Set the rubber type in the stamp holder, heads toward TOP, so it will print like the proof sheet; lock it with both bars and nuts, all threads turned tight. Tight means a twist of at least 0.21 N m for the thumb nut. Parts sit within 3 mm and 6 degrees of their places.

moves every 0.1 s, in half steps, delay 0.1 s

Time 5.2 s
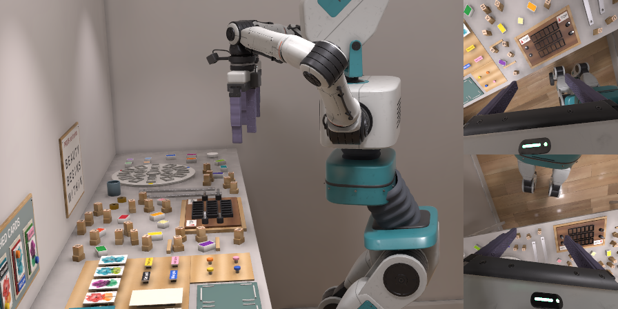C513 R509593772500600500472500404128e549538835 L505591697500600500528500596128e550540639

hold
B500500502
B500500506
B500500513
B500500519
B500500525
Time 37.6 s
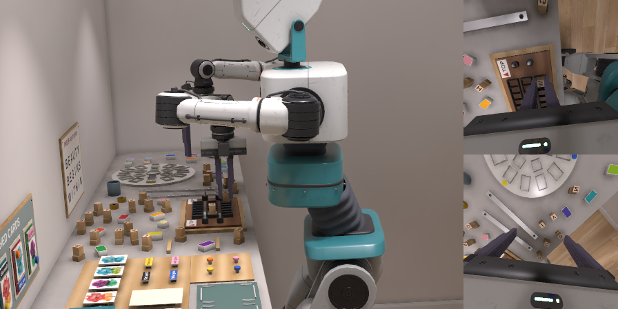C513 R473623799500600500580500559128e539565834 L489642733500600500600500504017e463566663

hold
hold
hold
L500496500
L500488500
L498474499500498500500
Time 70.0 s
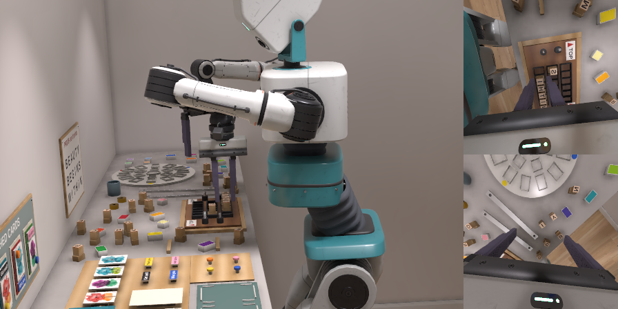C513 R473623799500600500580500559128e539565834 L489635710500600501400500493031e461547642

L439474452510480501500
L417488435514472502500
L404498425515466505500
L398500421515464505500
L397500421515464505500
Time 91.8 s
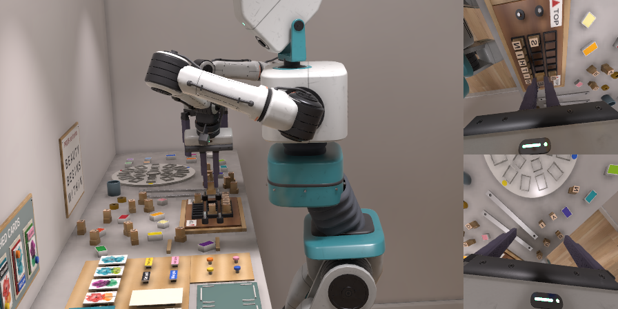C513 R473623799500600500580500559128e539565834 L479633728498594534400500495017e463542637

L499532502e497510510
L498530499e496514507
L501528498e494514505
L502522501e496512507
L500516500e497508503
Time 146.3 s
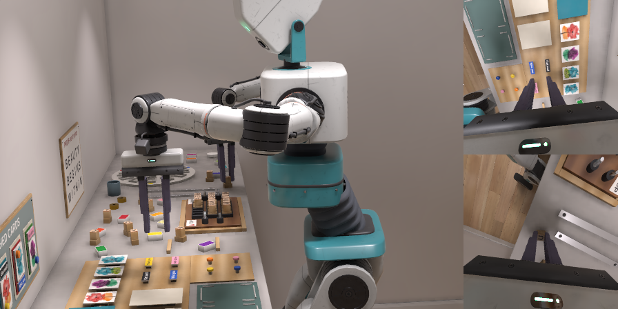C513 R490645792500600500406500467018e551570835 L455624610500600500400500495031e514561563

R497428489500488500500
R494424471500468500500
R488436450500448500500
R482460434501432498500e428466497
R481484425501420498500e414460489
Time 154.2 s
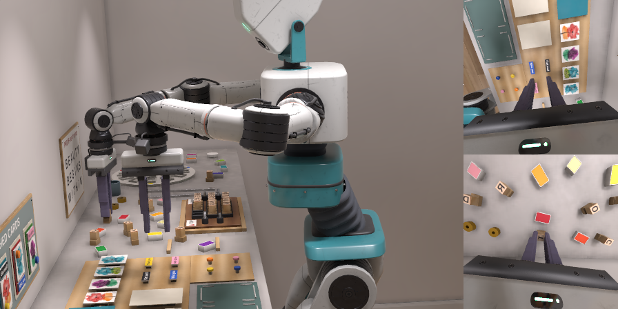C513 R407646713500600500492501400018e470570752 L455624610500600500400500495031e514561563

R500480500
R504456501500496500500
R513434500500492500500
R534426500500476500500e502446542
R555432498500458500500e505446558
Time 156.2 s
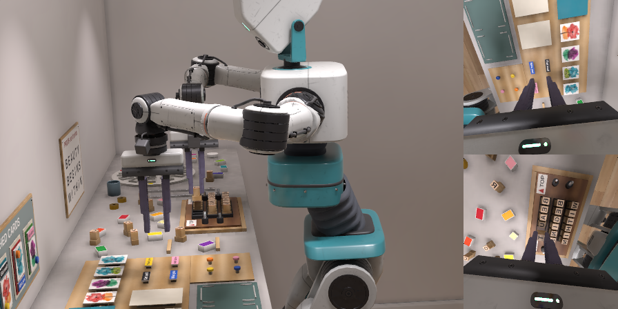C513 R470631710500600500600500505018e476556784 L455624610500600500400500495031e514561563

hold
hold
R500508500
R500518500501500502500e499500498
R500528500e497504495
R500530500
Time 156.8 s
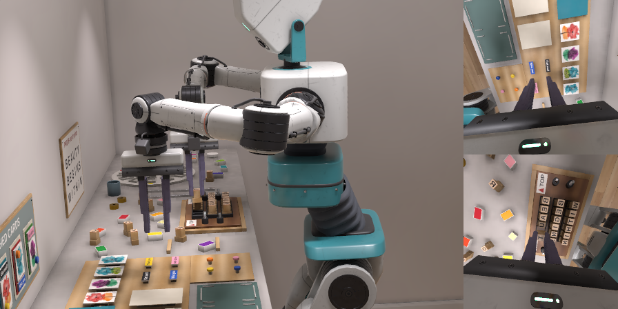C513 R471634709499600501600501505018e475557783 L455624610500600500400500495031e514561563

R502530501
R500528500
R500522500
R500516500
R500510500
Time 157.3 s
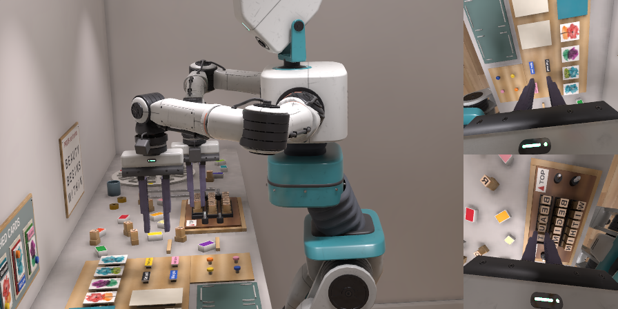C513 R471641710499600501600501505018e475560783 L455624610500600500400500495031e514560563

R500504500
hold
hold
R500500500500500500514
hold
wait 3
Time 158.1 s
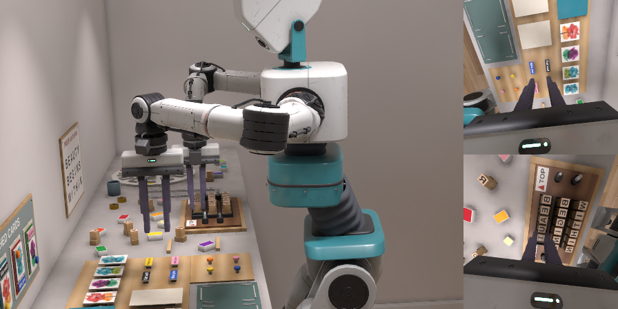C513 R471642710499600501600501505020e474561783 L455624610500600500400500495031e514560563

hold
R500496500
R500490500
R500476500500502500500
R501458504500504500500
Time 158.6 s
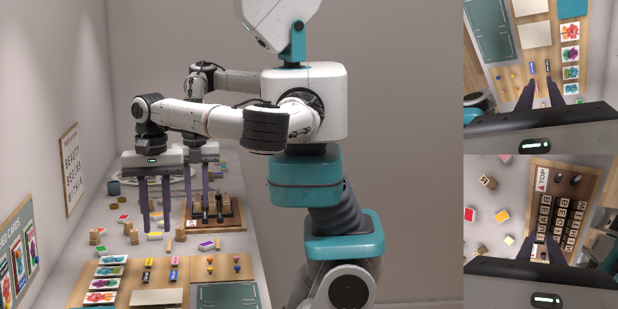C513 R471641710499600501600501505032e475561783 L455624610500600500400500495031e514560563

R501454519500516500500
R502462536501534498500
R502478557501554498500e528478552
R502492576500570500500
R503498587500578500500
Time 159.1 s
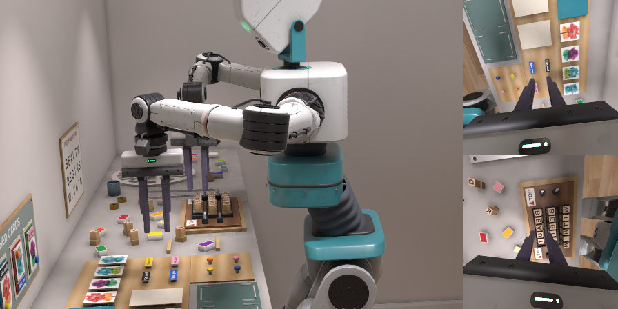C513 R471631722500600500594500465032e481554796 L455624610500600500400500495031e514561563

R503500589500580500500
R504500589501580498500
R504500589501582498500
R503500589502582501500e568502564
R503500589502582501500e571504557
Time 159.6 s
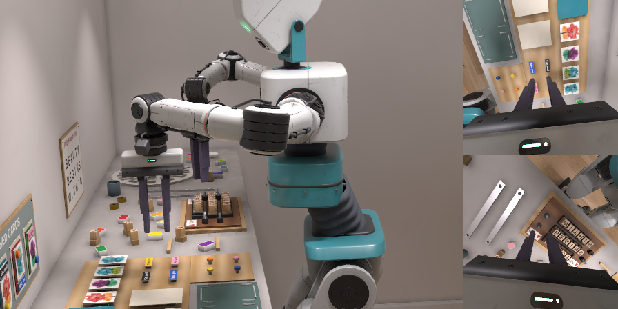C513 R472631745500600500548500412032e495556813 L455624610500600500400500495031e514561563

R504500589501582498500e576508554
R504500589501580498500
R503500589502580501500
R503500589502582501500
R502500590500582500500
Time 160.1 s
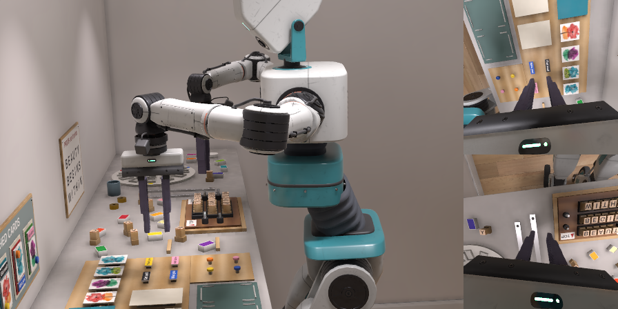C513 R473631772500600500464500407032e521560830 L455624610500600500400500495031e514561563

R503500589500580500500
R504500589502580499500
R504500589502580499500
R503504589502582501500
R503510589502582501500
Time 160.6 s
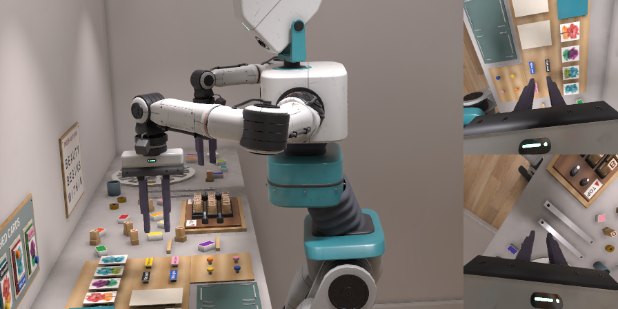C513 R474631797500600500408500461032e539565834 L455624610500600500400500495031e514561563

R502518582500574500500
R501526571500564500500
R503524553502548501500
R501516530502526501500
R500508513502510501500
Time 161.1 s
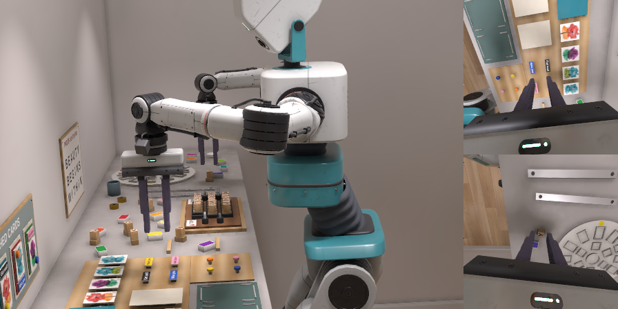C513 R475637814500600500401500511032e547568835 L455624610500600500400500495031e514561563

hold
R499500498500500500500
hold
R500500500
R500506500
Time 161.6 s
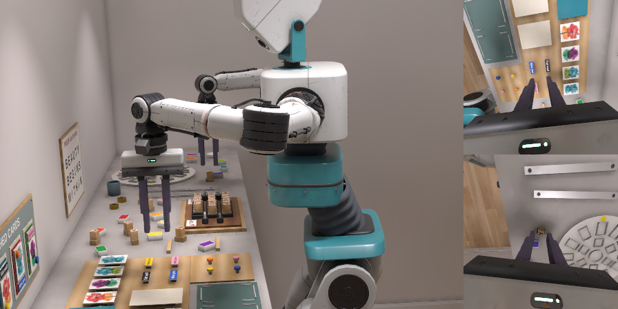C513 R475637814500600500401500514032e547568835 L455624610500600500400500495031e514560563

R500520500
R500532500
R499536502
R499530502
R500520500
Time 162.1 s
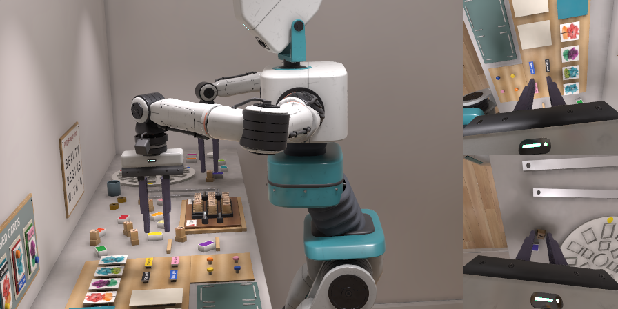C513 R475645814500600500401500514032e546569835 L455624610500600500400500495031e514560563

R500510500502500501481
hold
hold
hold
hold
hold
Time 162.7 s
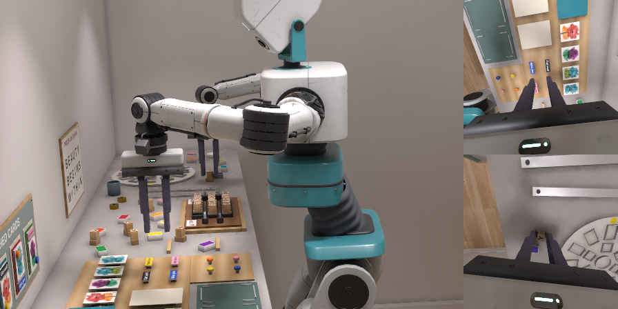C513 R475646814500600501401500514032e546569835 L455624610500600500400500495031e514560563

hold
hold
R500496500
R500488500500500500494
R501468498500498500500
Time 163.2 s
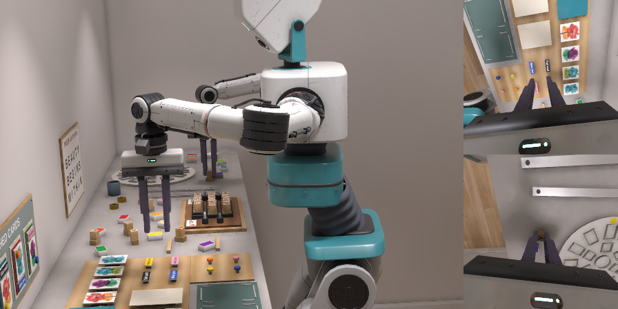C513 R475645814500600501401500514018e546569835 L455624610500600500400500495031e514560563

R500440494500494500500
R500426479498482499500
R500428458499464498500
R498444437501446498500
R496470417500430500500e459478496 Le502500501
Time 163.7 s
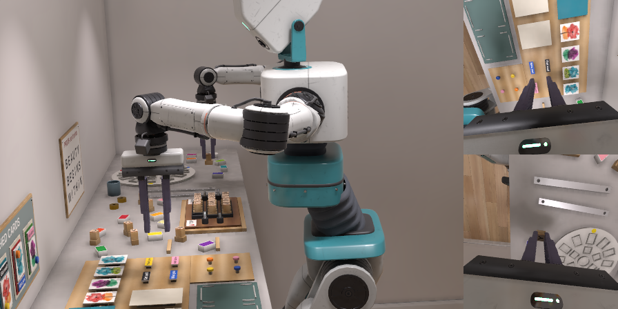C513 R474627805500600500401500487017e543567835 L455624610500600500400500495031e514560563

R496490409500422500500e452476494
R497496407500420500500e448480493
R497502405499420498500e439476488
R497502407498420499500
R497500407498420499500
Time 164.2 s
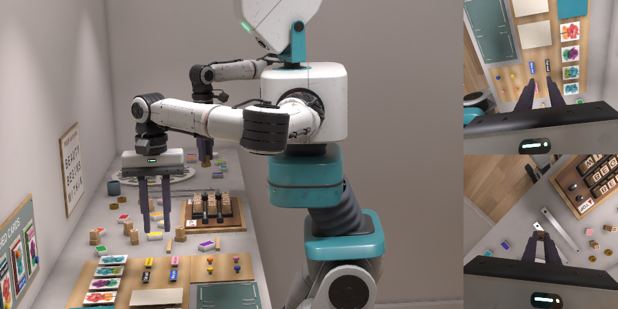C513 R473626780500600501438501421017e527560831 L455624610500600500400500495031e514561563

R497500407498418499500
R497500407498418499500
R497500405498420499500
R497500405499420502500e421482451
R497500407500420500500e423482445
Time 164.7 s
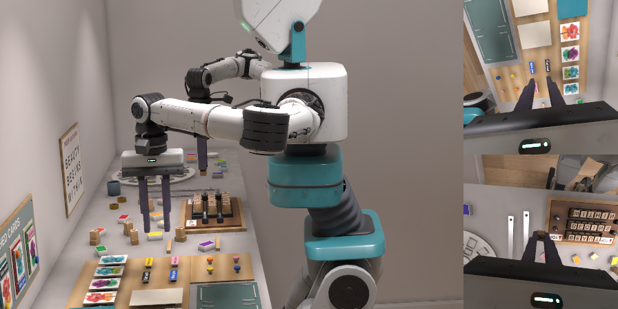C513 R473626756500600501505501400017e509556824 L455624610500600500400500495031e514561563

R495500407498420499500e427484438
R495500407498420499500
R497500407498420499500
R499500408498420499500
R497502407498418501500
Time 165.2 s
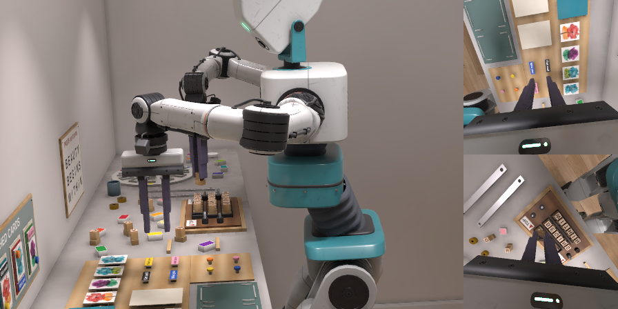C513 R472626727501600501579500439017e485552800 L455624610500600500400500495031e514561563

R497506407498418501500e451502414
R496514415500426500500
R497522426500436500500
R498520445498452501500
R499512470498474501500
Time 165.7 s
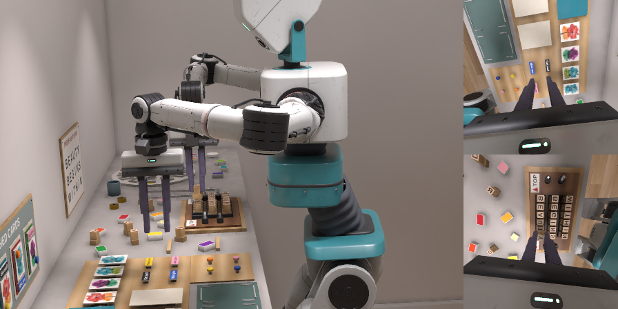C513 R471630705500600501600500500017e474555780 L455624610500600500400500495031e514560563

R499506489498490501500
R499504498
hold
hold
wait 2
R499508502500498500500
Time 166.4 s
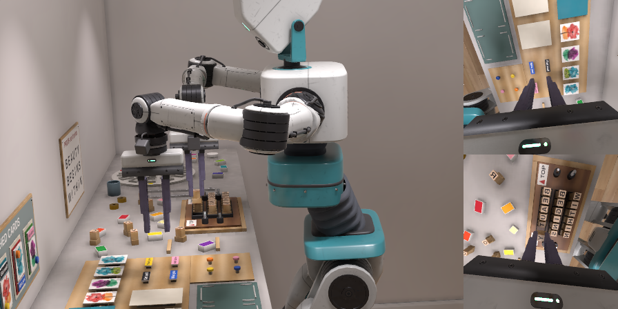C513 R471631704500600500600500505017e474556779 L455624610500600500400500495031e514560563

R501518502
R502526501
R500530500
R500530500
R500528500
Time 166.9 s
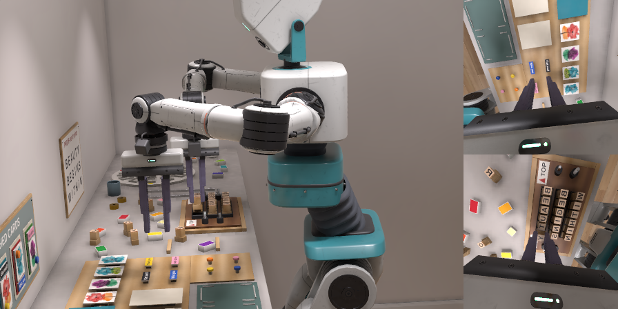C513 R471637704500600500600500505017e473560779 L455624610500600500400500495031e514560563

R500522500
R500514500
R500510500
hold
R500502500
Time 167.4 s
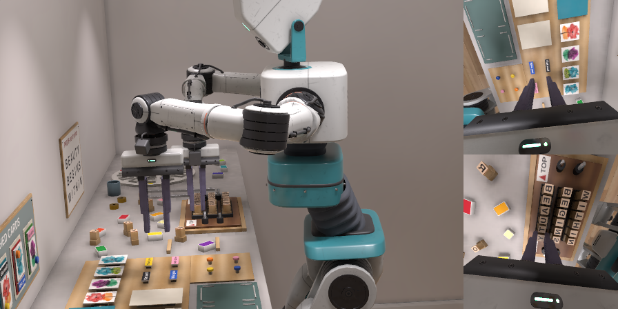C513 R471642704500600500600500505018e473562779 L455624610500600500400500495031e514560563

hold
hold
R500500500502500499514
hold
R500500500500500500500
hold
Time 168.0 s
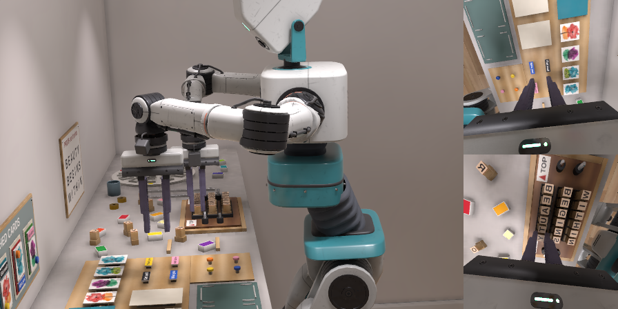C513 R471642704500600501600500505025e473562778 L455624610500600500400500495031e514560563

hold
R500492500
R499482502e503482505
R500464506500496500500
R501450517500488500500
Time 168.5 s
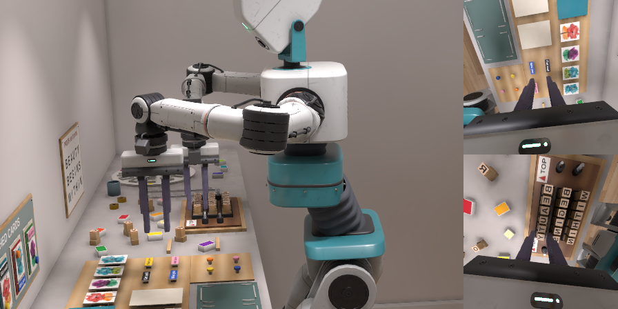C513 R471640704500600500600500505032e473561778 L455624610500600500400500495031e514560563

R503458547500470500500
R505474579500448500500
R508488605500430500500
R511496624500420500500
R511500631501414498500e584512615
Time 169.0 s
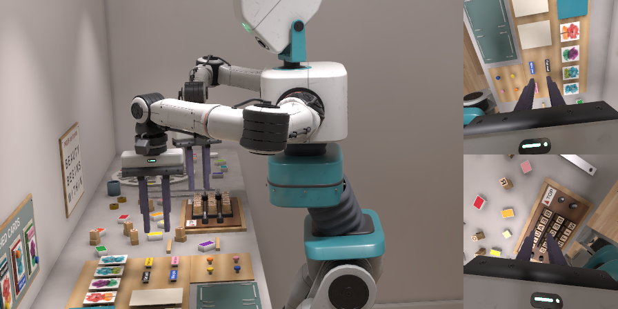C513 R472631725500600500587500549032e485559803 L455624610500600500400500495031e514561563

R509504630502412499500e594510604
R507514628502414501500e604516592
R509524624502418501500
R510534614502424501500
R508540598502434501500
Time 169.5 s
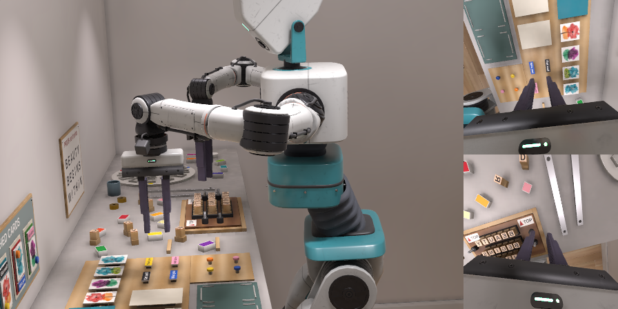C513 R475635760500600499525501597032e514564827 L455624610500600500400500495031e514561563

R504532568502454501500
R502518536502476499500
R500508513502490499500
hold
hold
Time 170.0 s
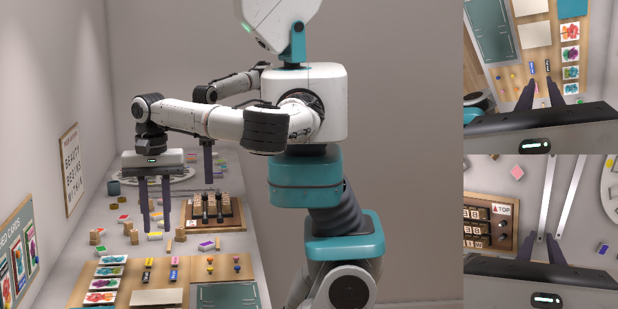C513 R476641773500600500495500600032e523567831 L455624610500600500400500495031e514561563

R500514500
R499530502
R498538501499498502500
R500538500
R500528500
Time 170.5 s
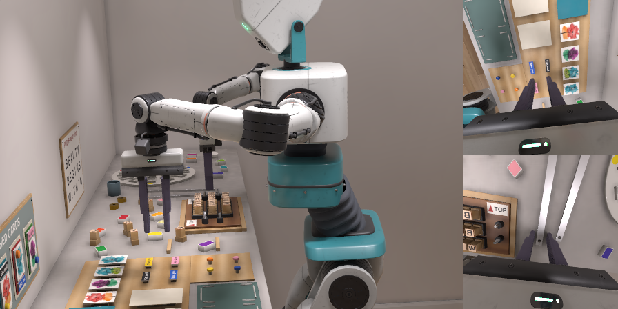C513 R476647773500600500494500600032e523570831 L455624610500600500400500495031e514561563

R500516500500500500478
hold
R500502500
hold
R500498500
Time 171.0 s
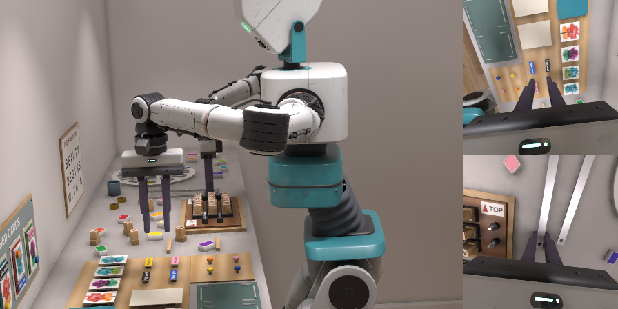C513 R476651773500600500494500600018e522570831 L455624610500600500400500495031e514561563

R500492500
R498480499
R500456500e504480501 Le500498500
R501434498500502500500
R502430492500506500500
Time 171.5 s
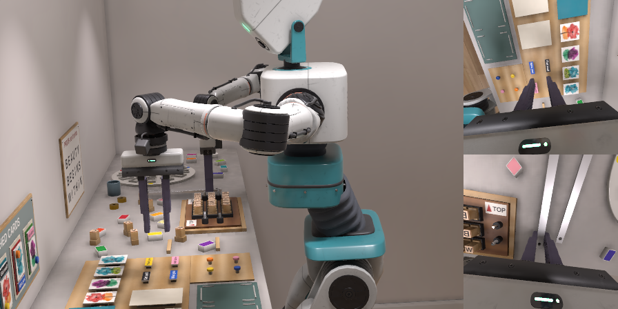C513 R476643773500600500494500600018e523567831 L455624610500600500400500495031e514560563

R504440480500512500500
R504462459500524500500
R508484440500536500500
R509494423500544500500
R511498416498550499500e428482462
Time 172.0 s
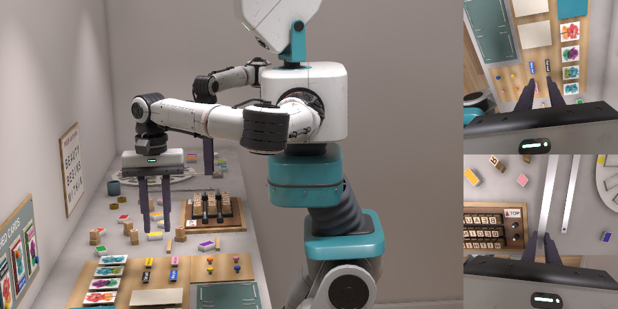C513 R477632764500600501513500599018e516564828 L455624610500600500400500495031e514561563

R511500414498552499500
R511500416500552500500
R511500416499552502500
R511500414498552501500
R513500414498552499500
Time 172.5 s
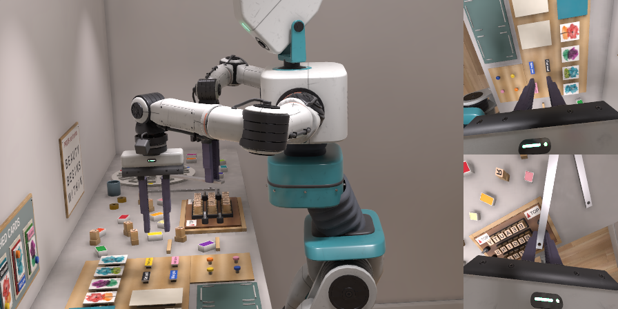C513 R480632741500600501558499581018e495560813 L455624610500600500400500495031e514561563

R513500416498552499500e441488419
R511500416498552501500e448486422
R511500416499552502500e453488415
R511502416500552500500e458492410
R510504417498550499500e467494415
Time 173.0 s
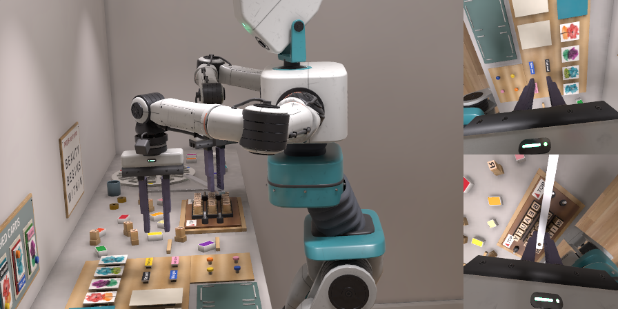C513 R484632717500600501590500543018e478557791 L455624610500600500400500495031e514561563

R509508428498544501500
R508514440499538502500
R505512462500524500500
R501508482500512500500
hold
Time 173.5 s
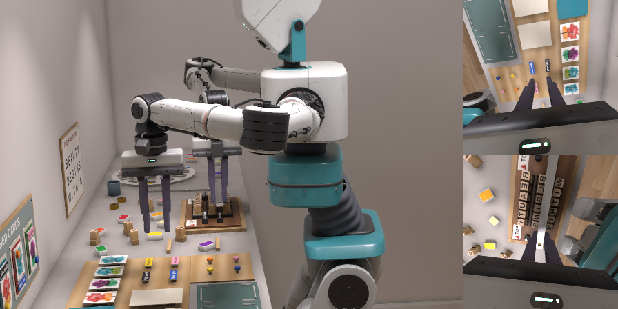C513 R486635698500600501600500506018e472557771 L455624610500600500400500495031e514560563

hold
hold
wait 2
R502500499498500499500
R502502499496500499500
R500506500496500499500
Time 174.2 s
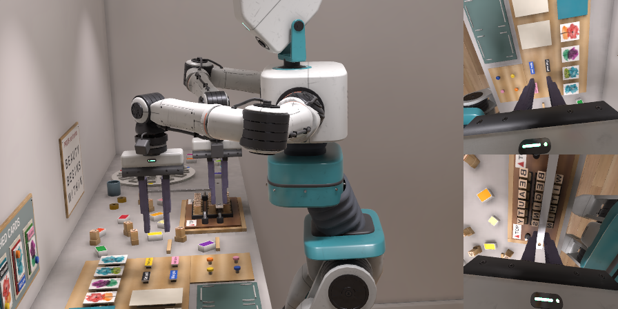C513 R486636698500600500600500505018e472557771 L455624610500600500400500495031e514560563

R500512500
R500514500
R500516500500500500500
R500518500
R500518500
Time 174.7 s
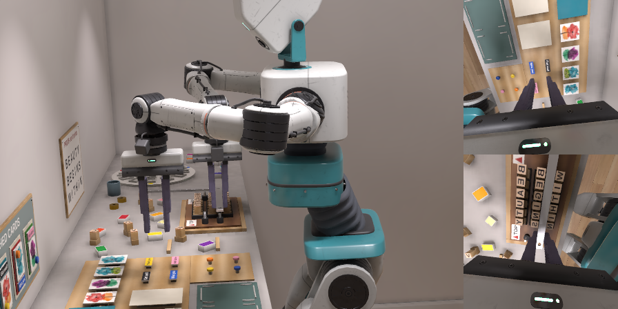C513 R486639698501600497600500505018e472560772 L455624610500600500400500495031e514560563

R500516500
R500512500
R500508500
R500506500
hold
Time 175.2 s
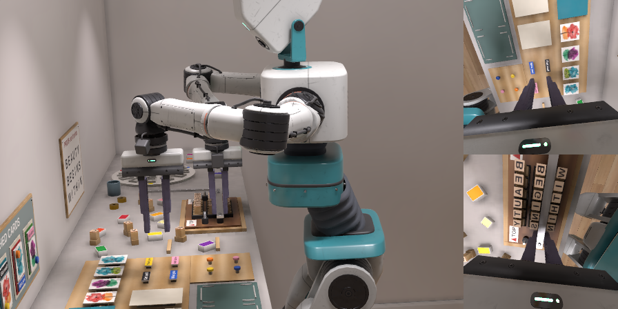C513 R486643698500600498600500505018e471562771 L455624610500600500400500495031e514560563

hold
hold
R500502500498500499510
R500502500498500499509
hold
hold
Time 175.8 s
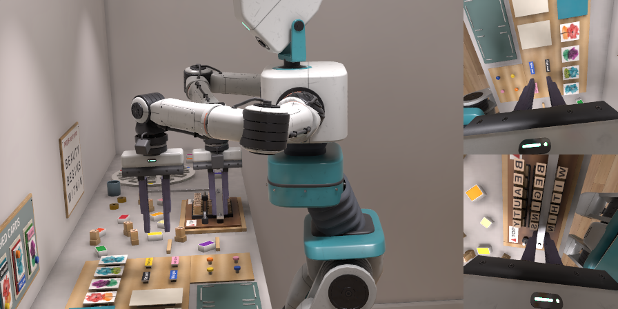C513 R486643698501600498600499505023e471562772 L455624610500600500400500495031e514560563

hold
hold
R501494498
R501488498
R499474502
R498454506499498502500
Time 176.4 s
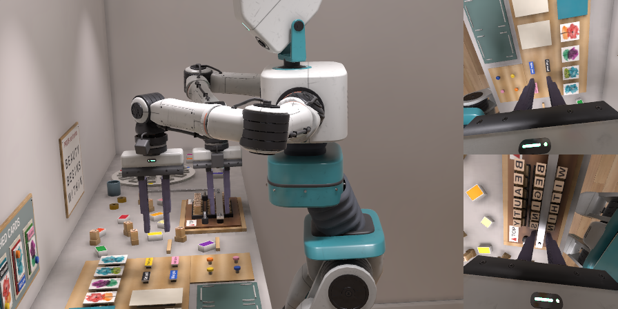C513 R486642698501600497600499505027e471562772 L455624610500600500400500495031e514560563

R496448522500490500505
R492460548500476500500
R485476577500462500500
R481490603502450501500e543498607
R479498619502444501500e559506616
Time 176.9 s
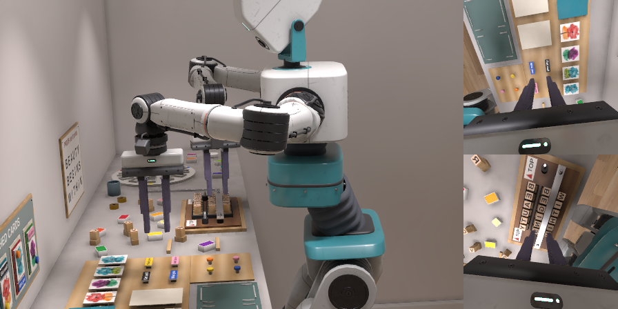C513 R484631708501600497597500523032e476557785 L455624610500600500400500495031e514560563

R478500623502440501500e573512618
R478502623502438501500e581514604
R479502625504438501500
R477500625504440501500
R477502625504440501500
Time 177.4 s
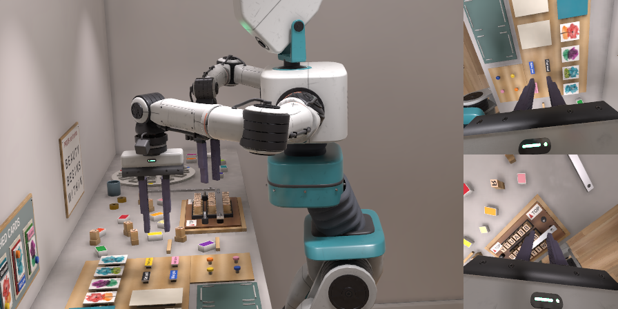C513 R478631742501600498570501572032e497560816 L455624610500600500400500495031e514561563

R477510625502438501500
R478522623501438502500
R478532615501444502500
R480538601504450501500
R486534575504462501500
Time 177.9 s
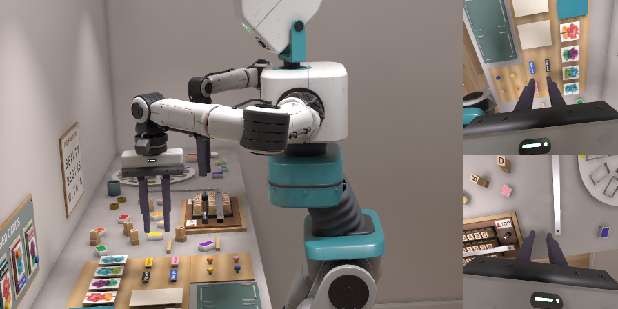C513 R472637779501600499516501599032e527567832 L455624610500600500400500495031e514561563

R491522543502478501500
R495510517501490502500
hold
R500500500500500500500
hold
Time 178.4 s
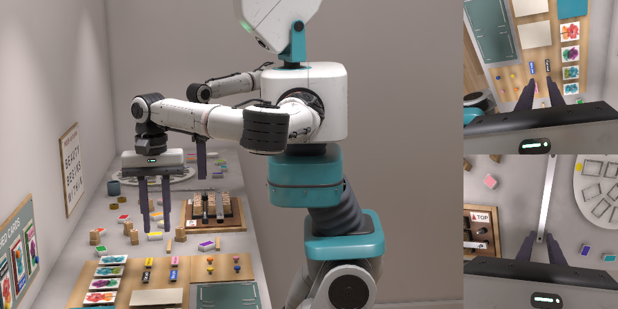C513 R470641787500600500501500600032e530568833 L455624610500600500400500495031e514561563

hold
R500508500e498494499 Le500502500
R500516500
R500522500
R500528500
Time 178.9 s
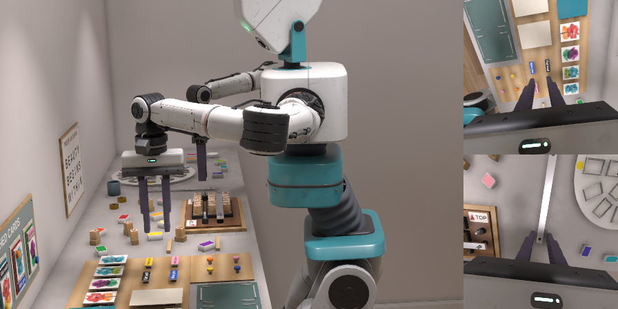C513 R470643787500600500501500600032e529568833 L455624610500600500400500495031e514561563

R500528500
R500526500
R502520501
R500514500
R500508500
